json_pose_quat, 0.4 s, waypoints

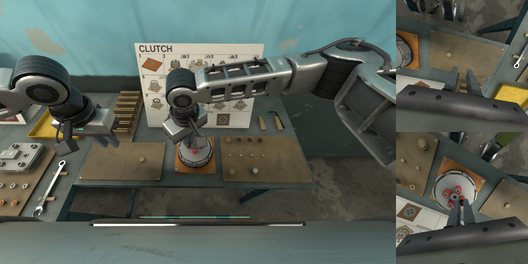R 333 30 93, 0 0 -100, -63 78 0, 9. L 306 250 133, 0 0 -100, 1 100 0, 22. Base. Head 0 57. Camera 110 0 494, 54 0 -84, 0 -100 0
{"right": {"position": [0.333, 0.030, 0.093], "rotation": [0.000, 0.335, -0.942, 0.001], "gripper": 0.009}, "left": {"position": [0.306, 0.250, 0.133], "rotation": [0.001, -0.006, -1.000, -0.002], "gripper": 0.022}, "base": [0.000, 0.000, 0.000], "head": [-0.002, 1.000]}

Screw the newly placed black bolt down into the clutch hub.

{"right": {"position": [0.333, 0.030, 0.092], "rotation": [0.001, -0.132, -0.991, 0.001], "gripper": 0.000}, "head": [0.000, 0.998]}
